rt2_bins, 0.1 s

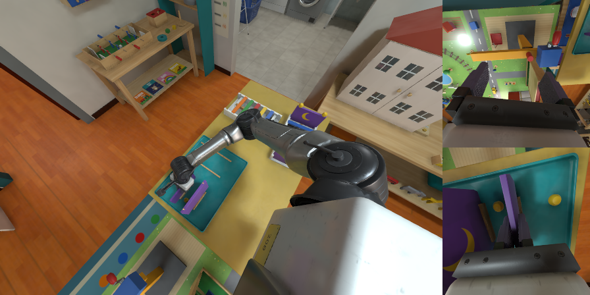R 422 -57 72, 1 34 -94, 100 -3 0, 12. L 349 383 329, 8 -5 -100, -28 -96 2, 94. Base. Head -57 64. Camera 194 -51 796, 24 -36 -90, -84 -55 0

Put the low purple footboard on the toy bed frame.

0 128 127 132 128 128 126 255 128 128 128 128 128 128 0 128 128 128 128 128
